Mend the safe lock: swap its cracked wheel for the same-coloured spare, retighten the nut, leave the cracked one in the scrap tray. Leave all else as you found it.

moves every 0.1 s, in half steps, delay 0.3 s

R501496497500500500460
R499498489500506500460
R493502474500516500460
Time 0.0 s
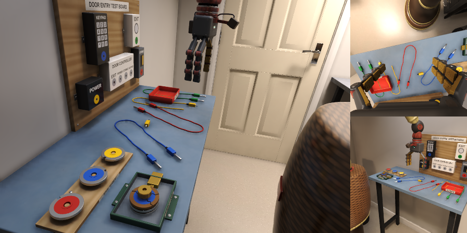C526 R526548426500600500459500409132e570401370

R484510449500536500500
R476514425500558500460
R467518400500576500460
R462522387501588502460
R459524381501594502460
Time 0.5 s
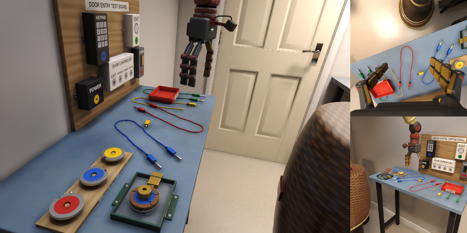C526 R523550419501600500442500418118e569401368

R460522383498594501460
R461520385496592502464
R461522385496592502500
R461522385498592501500
R461520385499594503500
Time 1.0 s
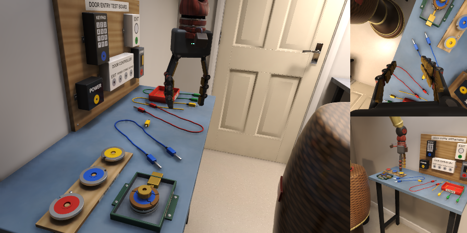C526 R512556390501600501401501487072e562401357

R461520385497594504500
R461520385496594502500
R463520388496592502500
R465522396496586502500
R470524410496576502500
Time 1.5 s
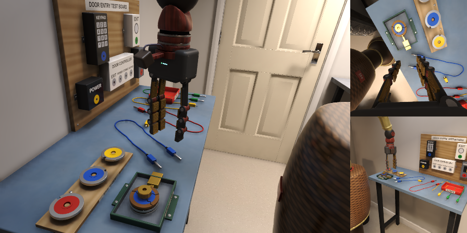C526 R501562359500600501425500566050e553403344

R478526434498556501500
R486526462499536503500
R496528484
R499524498496504502500
R501514502
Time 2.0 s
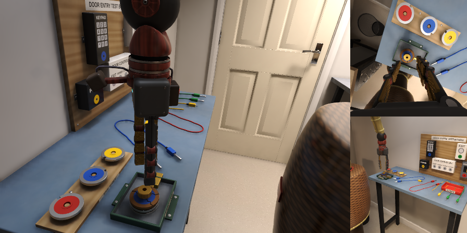C526 R492569336501600501481499598050e544408332

R501504502
hold
hold
hold
hold
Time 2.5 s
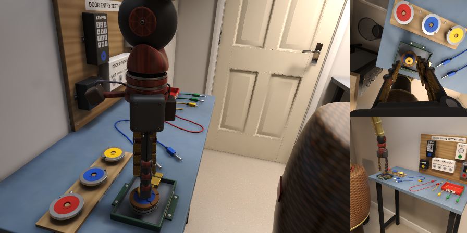C526 R492574335500600500486500599050e540412331

hold
hold
R505494502
hold
R504496503
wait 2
R501506502
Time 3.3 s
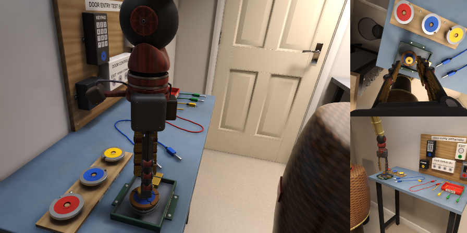C526 R492574335500600500485500599050e540411331

R501516502
R504522503
R504520503
R504514503
R501508502
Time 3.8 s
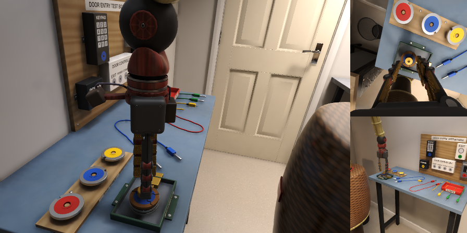C526 R492576335500600500485500599050e538413331

hold
hold
R503496501500500500460
R503498501500500500460
R503498501500500500460
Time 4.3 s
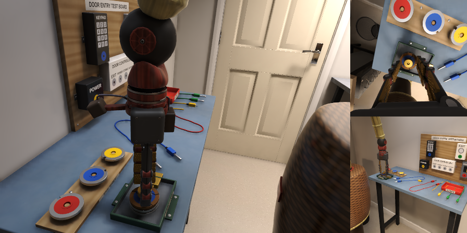C526 R492580335500600500485500599050e536416332

R503498501
R503498501500500500460
R503498501500500500460
R503496501501500502466
hold
R501496502500500500500
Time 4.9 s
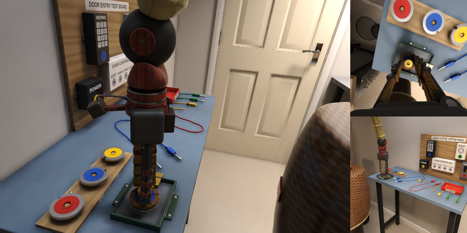C526 R492580335500600500485500599034e535416332

hold
hold
hold
R501496502500454500500
R502496504501408502500
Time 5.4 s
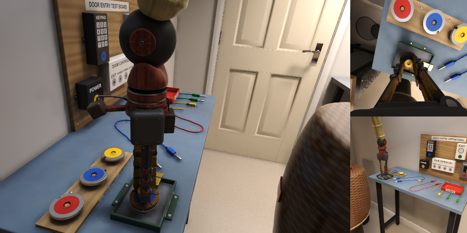C526 R492581335500600500486500599026e535416332

R504496503501386502500
R504496503500384500500
R504496503502384499500
R504496503501384502500
R504496503501386502500
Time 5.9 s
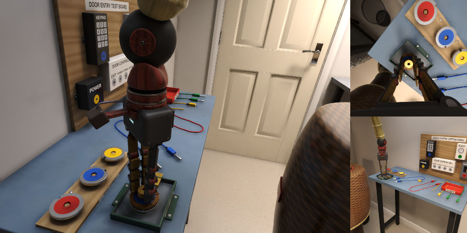C526 R492581335500600500438500579026e536416332

R504496503501386502500
R504496503503386501500
R504496503501386502500
R504496503501386502500
R504496503500386500500
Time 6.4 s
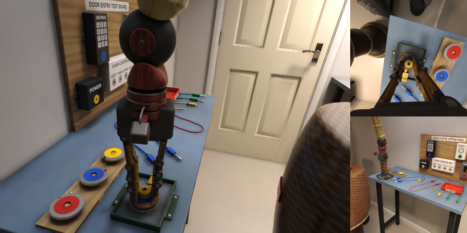C526 R492580335500600499401500486026e536416332

R503496501500386500500
R503496501501386502500
R503496501501386502500
R503496501500386500500
R503496501502386499500
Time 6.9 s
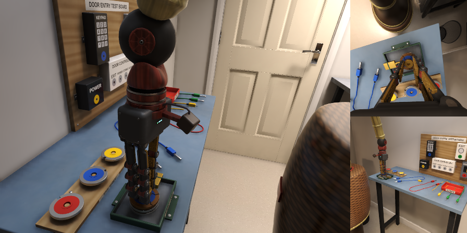C526 R492580335500600500463500407026e536416332

R504496503503386501500
R504496503501386502500
R505496502501388502500
R505496502503388501500
R505496502503386501500
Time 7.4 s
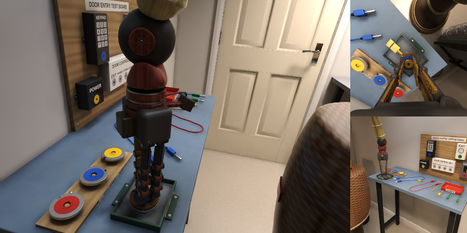C526 R491580335500600500562500421026e536416332

R505496502501386502500
R505496502500386500500
R505496502501386502500
R505496502501386502500
R504496503501388502500
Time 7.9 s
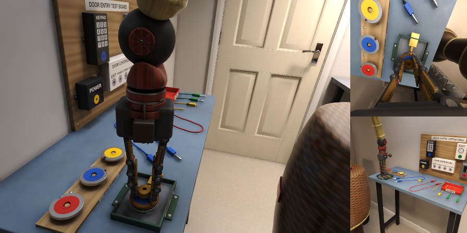C526 R491580335500600500599500514026e536416332

R504496503500396500510
R504496503500432500500
hold
hold
hold
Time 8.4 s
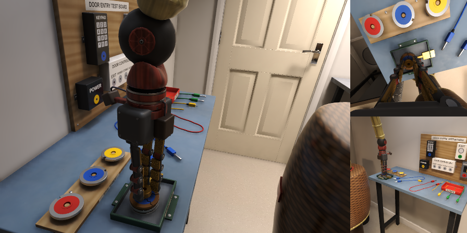C526 R491580335500600500540500591026e537416332

hold
hold
hold
hold
R503496501500546500500
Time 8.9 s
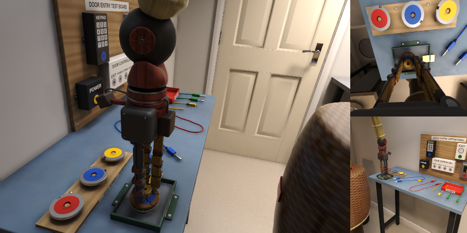C526 R492580335500600500530500595036e537416332

R503496501500592500500
R503496501500612500500
R503496501500612500500
R503498501500612500500
R503498501500614500500
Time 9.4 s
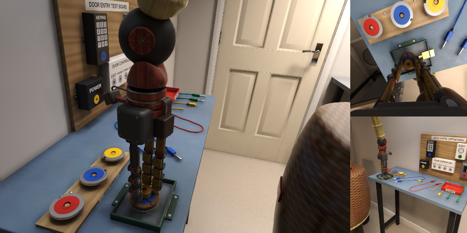C526 R492580335500600500559500581036e537416332

R503496501500614500500
R503496501500614500500
R503496501500612500500
R503498501500612500500
R503496501498614501500
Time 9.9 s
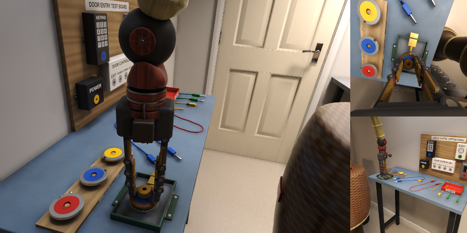C526 R492580335500600500599500490036e537416331

R503496501498614501500
R503496501500612500500
R503498501500612500500
R503498501500614500500
R503496501498614501500
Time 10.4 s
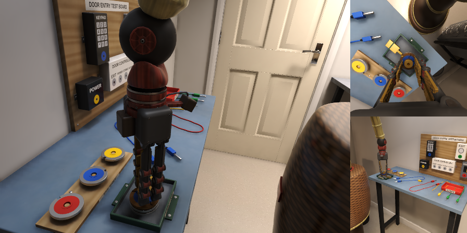C526 R492580335500600500541500409036e537416332

R503496501498612501500
R503496501500612500500
R503496501500614500500
R501496502498614501500
R503498501498614501500
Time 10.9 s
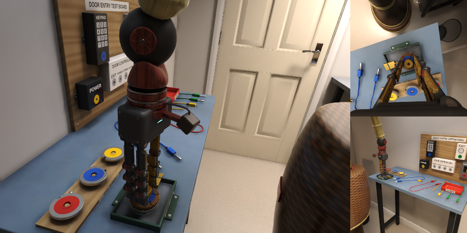C526 R492580335500600500443500418036e537416331

R503496501500612500500
R503496501500612500500
R503496501498614501500
R503498501498614501500
R503496501500612500464
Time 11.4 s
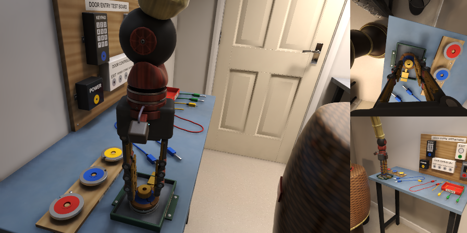C526 R492580335500600500400500508036e537416331

R502496499500612500500
R502496499500606500500
R503498501500568500500
hold
hold
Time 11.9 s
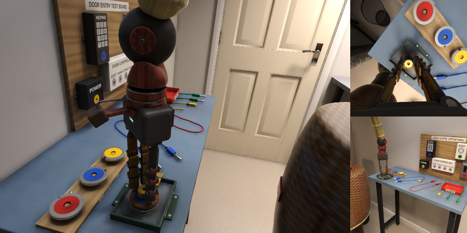C526 R491580335500600500457500590036e537416331

hold
hold
hold
R503496501500454500500
R503496501500408500500
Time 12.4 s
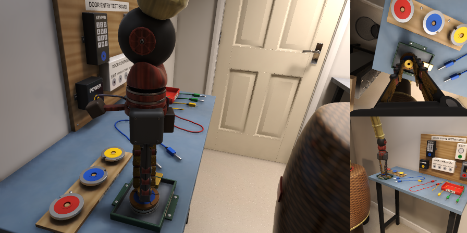C526 R491580335500600500486500599026e537416331

R503496501500388500500
R503496501500388500500
R503496501500388500500
R503496501500386500500
R501496502500386500500
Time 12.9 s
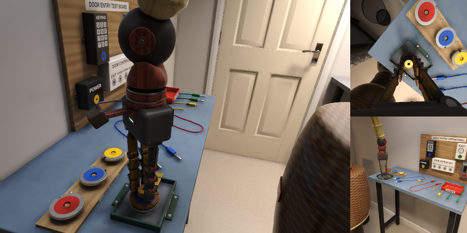C526 R492580335500600500437500578026e537416331

R501496502500386500500
R503496501500386500500
R503496501500388500500
R503496501500388500500
R503496501500386500500
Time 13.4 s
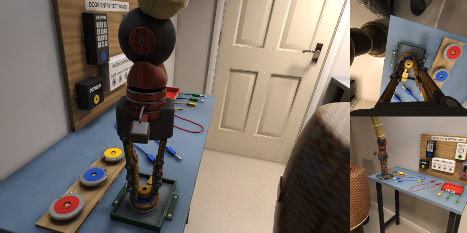C526 R492580335500600500401500485026e537416331

R503496501501386502500
R503496501501386502500
R502496499500386500500
R502496499500388500500
R503496501500388500500
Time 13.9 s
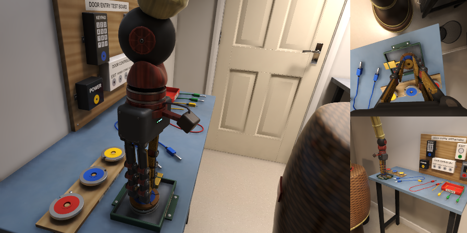C526 R492580335500600500463500407026e538416331

R503496501500386500500
R503496501501386502500
R503496501501386502500
R503496501501386502500
R504496500501386502500
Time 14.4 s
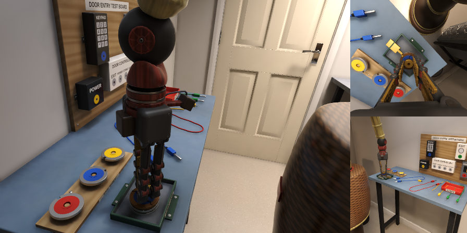C526 R491580335500600500562500421026e538417332

R504496500501388502500
R504496500501388502500
R503496501501386502500
R503496501501386502500
R503496501501386502500
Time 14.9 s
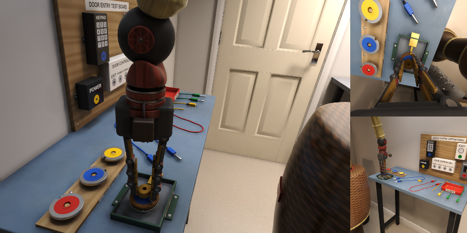C526 R491580335500600500599500513026e538417331

R503496501501394502510
R503496501500434500500
R503496501500476500500
hold
hold
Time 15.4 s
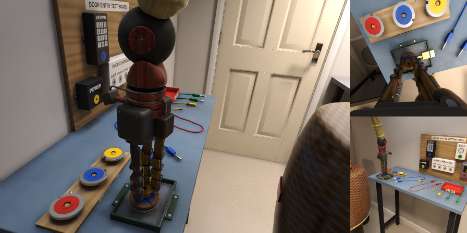C526 R491580335500600500540500592026e538417331

hold
R503496501498508501500
R503496501498546501500
R504496503500588500500
R503498501500608500500
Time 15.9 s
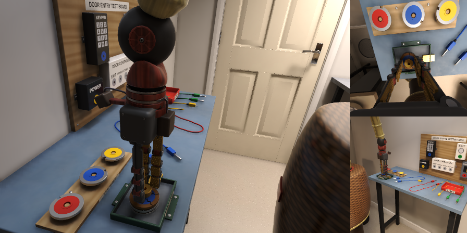C526 R492580335500600500530500595036e538417331

R503498501500612500500
R503498501500614500500
R501496502500614500500
R503496501500612500500
R503496501500612500500
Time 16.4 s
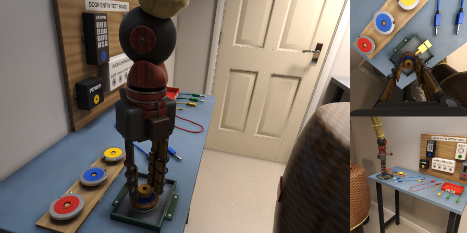C526 R492580335500600500586500550036e538417331

R503496501498614501500
R503496501498614501500
R503498501500614500500
R503498501500612500500
R503496501500612500500
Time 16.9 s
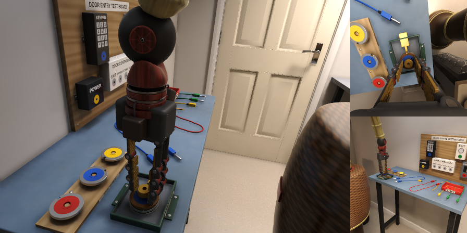C526 R491580335500600500587500451036e538416331

R503496501498614501500
R501496502498614501500
R503496501499612498500
R503496501499612498500
R503498501500614500500
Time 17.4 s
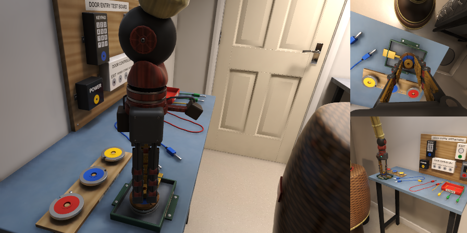C526 R491580335500600500501500400036e538416331

R503498501501614502500
R503496501498612501500
R503496501498612501500
R503496501500614500500
R503498501500614500500
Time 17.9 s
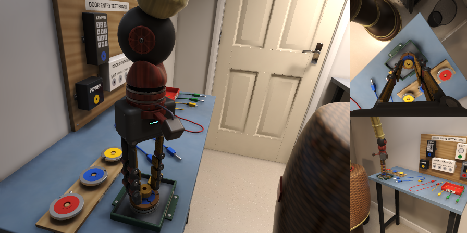C526 R491580335500600500414500449036e538417331

R503498501500612500500
R503496501500612500500
R503496501498614501464
R503496501498614501500
R503498501500606500500
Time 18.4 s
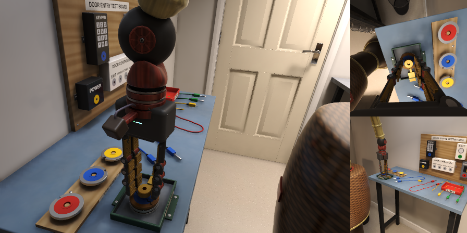C526 R492580335500600500412500548036e538417331

R503496501500566500500
R503496501500524500500
hold
hold
hold
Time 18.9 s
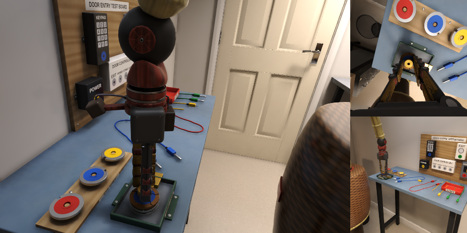C526 R492580335500600500484500599027e538417331

hold
R503496501501454502500
R503496501501408502500
R503496501500388500500
R503496501500386500500
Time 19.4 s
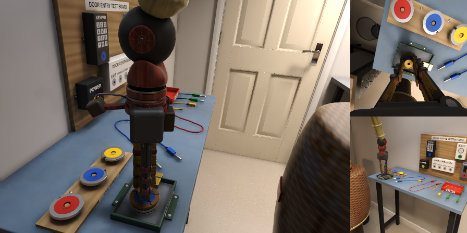C526 R492580335500600500486500599026e538417331

R503496501501386502500
R503496501501388502500
R503496501501388502500
R503496501501386502500
R503496501501386502500
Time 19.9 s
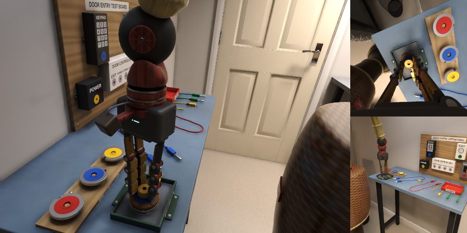C526 R492580335500600500411500546026e538417331

R503496501501386502500
R503496501500388500500
R503496501500388500500
R503496501500386500500
R503496501500386500500
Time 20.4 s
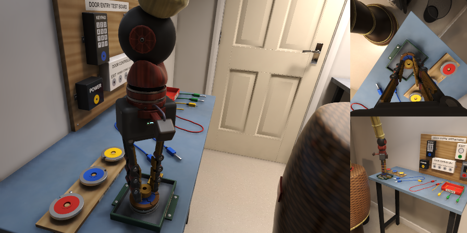C526 R492580335500600500416500446026e539417331

R503496501500386500500
R503496501500388500500
R503496501500388500500
R503496501500386500500
R503496501500386500500
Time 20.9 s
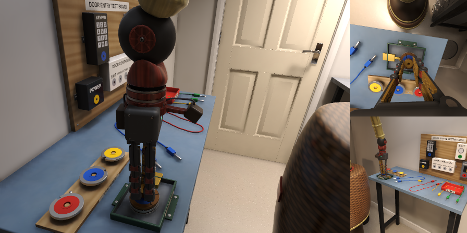C526 R491580335500600500504500400026e539417331

R504496500501386502500
R504496500501386502500
R503496501500386500500
R503496501500388500500
R503496501501388502500
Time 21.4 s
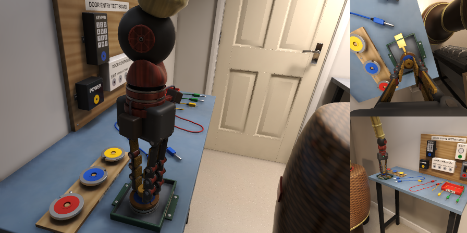C526 R491579335500600500588500453026e539417331

R503496501501386502500
R503496501501386502500
R503496501501386502500
R503496501500394500510
R503496501500434500500
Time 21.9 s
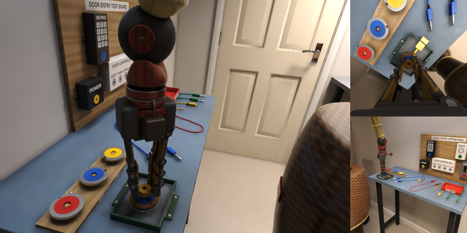C526 R491579335500600500585500553026e539417331

R503496501501476502500
hold
R503496501500500500500
hold
R501498502500508500500
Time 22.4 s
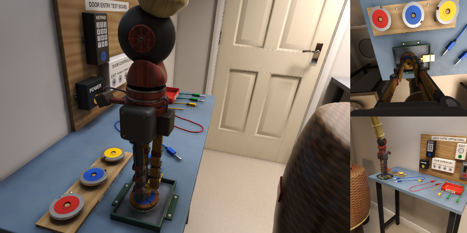C526 R492579335500600500530500595026e539417331

R501498502500546500500
R503496501498588501500
R503496501498610501500
R504496503500614500500
R503496501500612500500
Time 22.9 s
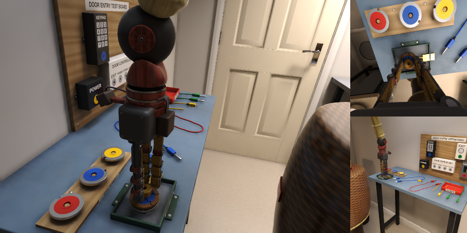C526 R491579335500600500542500591036e539417331

R503496501500612500500
R503498501500614500500
R503498501500614500500
R503498501500612500500
R503496501500612500500
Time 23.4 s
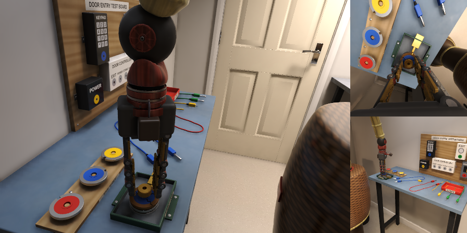C526 R491579335500600500599500511036e539417331

R503496501498614501500
R503496501498614501500
R503496501500614500500
R503496501500612500500
R503498501498612501500
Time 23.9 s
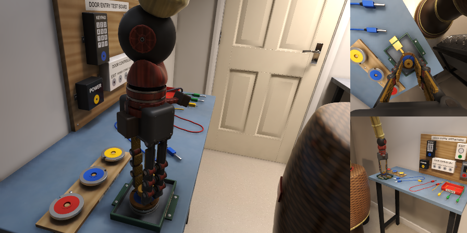C526 R491579335500600500559500420036e539417331

R503498501498614501500
R503496501499614498500
R503496501499612498500
R503496501500612500500
R503496501500614500500
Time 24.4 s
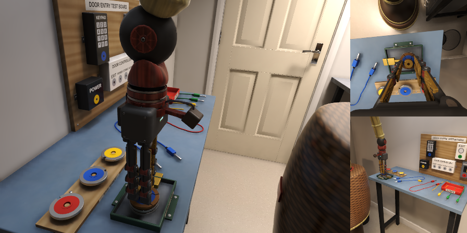C526 R492579335499600500460500408036e539417331

R503496501498614501500
R503498501498612501500
R503498501500612500500
R503496501500614500500
R503496501500614500500
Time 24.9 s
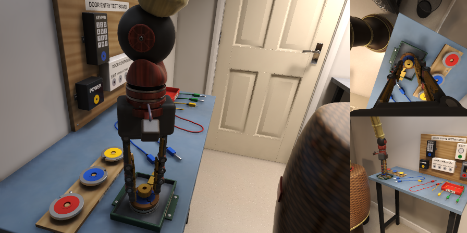C526 R492579335500600500401500488036e539417331

R503496501500612500464
R503498501500612500500
R503498501500606500500
R503498501500568500500
hold
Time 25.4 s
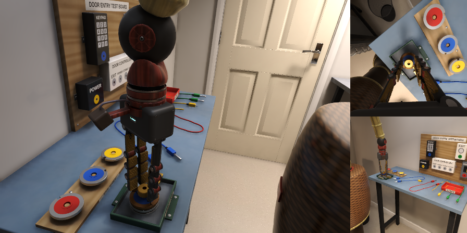C526 R492579335500600500439500580036e539417331

hold
hold
hold
hold
R503496501500454500500
